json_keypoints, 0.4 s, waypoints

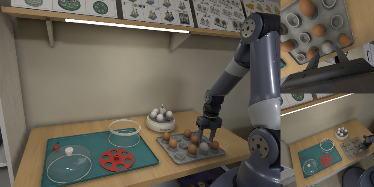R 359 -150 81, 1 0 -100, -41 -91 0, 55. Base. Camera -52 612 540, 75 -59 -29, -60 -79 7
{"arm": {"points": [357.9, -149.5, 201.4, 374.3, -115.8, 81.4, 343.4, -184.3, 81.4]}, "base": [0.0, 0.0, 0.000]}

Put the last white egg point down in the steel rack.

{"arm": {"points": [358.3, -149.3, 163.6, 374.7, -115.7, 43.6, 343.8, -184.1, 43.6]}, "base": [-0.1, -0.2, 0.000]}
